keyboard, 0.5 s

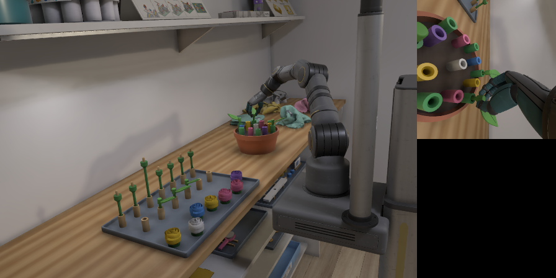R 177 381 1551, -11 90 42, -97 0 -25, 9, tips 13 27 104, 21 49 105, 6 47 106. Base. Camera 524, -2 30 95, 100 8 0

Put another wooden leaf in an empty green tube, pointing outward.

> a1 r11 z9 thumb 0 -8 1 index 0 6 0 middle 0 8 1
